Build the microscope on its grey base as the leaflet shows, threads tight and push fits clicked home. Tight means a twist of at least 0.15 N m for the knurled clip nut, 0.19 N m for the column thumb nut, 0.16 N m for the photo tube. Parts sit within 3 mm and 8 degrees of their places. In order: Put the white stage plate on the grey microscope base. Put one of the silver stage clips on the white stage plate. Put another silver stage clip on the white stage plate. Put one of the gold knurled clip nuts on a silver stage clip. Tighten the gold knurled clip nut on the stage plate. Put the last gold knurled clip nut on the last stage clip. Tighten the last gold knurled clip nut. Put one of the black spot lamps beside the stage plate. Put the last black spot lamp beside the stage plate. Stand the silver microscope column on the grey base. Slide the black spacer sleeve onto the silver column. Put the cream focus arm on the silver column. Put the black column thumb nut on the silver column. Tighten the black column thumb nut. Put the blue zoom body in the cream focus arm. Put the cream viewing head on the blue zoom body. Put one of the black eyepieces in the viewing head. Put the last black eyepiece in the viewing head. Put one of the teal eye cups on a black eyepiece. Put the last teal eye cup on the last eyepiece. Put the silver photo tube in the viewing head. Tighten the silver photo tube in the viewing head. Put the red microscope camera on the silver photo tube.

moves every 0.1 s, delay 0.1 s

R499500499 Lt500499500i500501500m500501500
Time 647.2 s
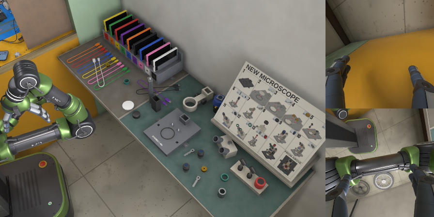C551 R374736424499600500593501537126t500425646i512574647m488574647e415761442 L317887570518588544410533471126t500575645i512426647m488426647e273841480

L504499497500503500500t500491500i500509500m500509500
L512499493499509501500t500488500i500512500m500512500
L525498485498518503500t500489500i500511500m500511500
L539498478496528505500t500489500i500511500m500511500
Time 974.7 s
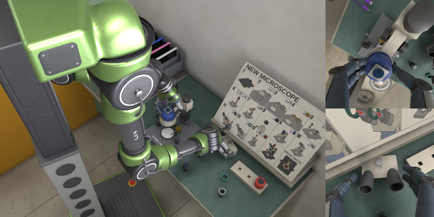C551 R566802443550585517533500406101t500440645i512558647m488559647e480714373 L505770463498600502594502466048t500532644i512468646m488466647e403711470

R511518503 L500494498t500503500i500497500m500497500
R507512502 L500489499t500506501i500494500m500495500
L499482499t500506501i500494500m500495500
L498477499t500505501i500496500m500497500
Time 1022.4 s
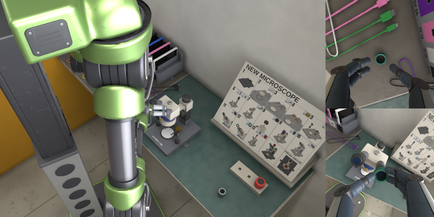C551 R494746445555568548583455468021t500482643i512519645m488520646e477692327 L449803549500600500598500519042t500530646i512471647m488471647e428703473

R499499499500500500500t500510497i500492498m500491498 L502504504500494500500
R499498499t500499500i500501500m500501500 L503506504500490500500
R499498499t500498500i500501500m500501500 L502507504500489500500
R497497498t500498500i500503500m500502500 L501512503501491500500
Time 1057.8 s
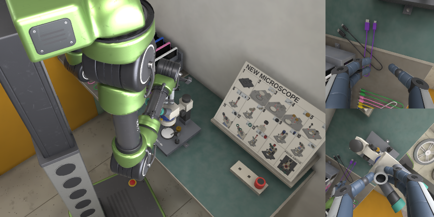C551 R506748465501600501490501401021t500481644i512518645m488520646e476703366 L475790520512598514435518426038t500528646i512473646m488473647e424703466

R499499500500499499500t500505499i500496499m500495499
R499499500499494499500t500499500i500499500m500499500
R498499499499478499500t500498500i500501500m500501500
R498500499499459500500
R498500499499445500500
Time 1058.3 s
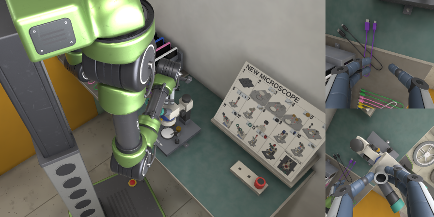C551 R506748465502600500498500400024t500480644i512519646m488522647e476703367 L475790520512598514435518426038t500528646i512473646m488473647e424703466

R499500500499438500500
R499499500499436500500
R499499500499435500500
R499499499499435500500t500501500
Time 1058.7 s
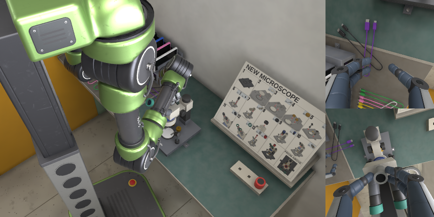C551 R505749465502600500561498421025t500479644i512520646m488522646e479703374 L475790520512598514435518426038t500528646i512473646m488473647e424703466

R499499499499439501500
R499498499499457501500
Rt500502499
hold
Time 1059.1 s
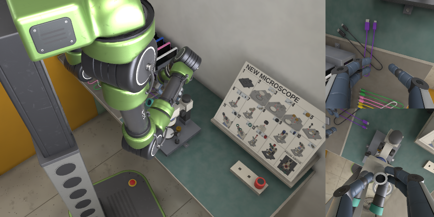C551 R505748465502600500598498478025t500478645i512519645m488522646e484702384 L475790520512598514435518426038t500528646i512473646m488473647e424703466

R499500498500498500500
hold
hold
hold
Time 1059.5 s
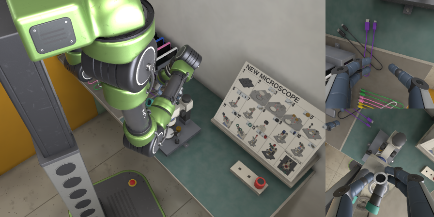C551 R505748465502600500599498485024t500479644i512519645m488522646e484702385 L475790520512598514435518426038t500528646i512473646m488473647e424703466

R500499499
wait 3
R500499498500501500500t500497501i500498501m500495500
R500499498500502500500
Ri500502501m500501500
R499500499500505500500t500504499i500499499m500498499
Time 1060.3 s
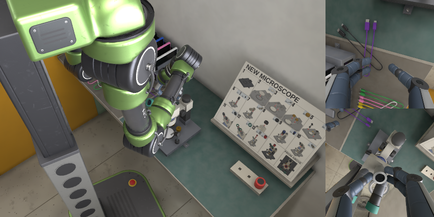C551 R505748465502600500599498484025t500477645i512518646m488520647e484702385 L475790520512598514435518426038t500528646i512473646m488473647e424703466

R499500500501521500500t500507498i500497498m500496498
R500500500501539500500t500508498i500495498m500494498
R500499500501554500500
R500499499502561500500t500507498i500495499m500494498
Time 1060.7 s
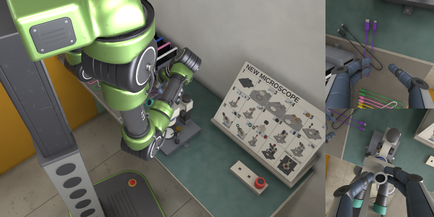C551 R505748465502600500590498457022t500480644i512518645m488519646e483702382 L475790520512598514435518426038t500528646i512473646m488473647e424703466

R500499499502563500500m500493498
R500499500502564500500
R500499500502564500500t500508498i500494499
R500499500503560500500t500509497i500493498m500492498
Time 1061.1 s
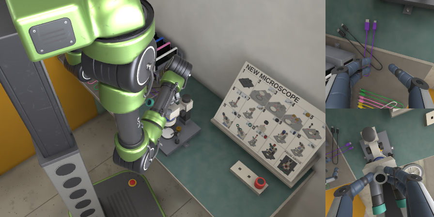C551 R506749465502600499537498407021t500480644i512517646m488519646e478703372 L475790520512598514435518426038t500528646i512473646m488473647e424703466

R500498501503543500500m500491498
Rt500510497i500492497m500490497
hold
R499499500
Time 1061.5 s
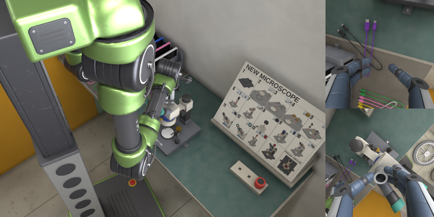C551 R506748465502600500491500400021t500481644i512518646m488520646e476703366 L475790520512598514435518426038t500528646i512473646m488473647e424703466

hold
hold
R499499500500499500500t500505499i500495499m500494499
R499499500500495500500t500499500i500499500m500499500
R499499500499478500500t500499500i500501500m500501500
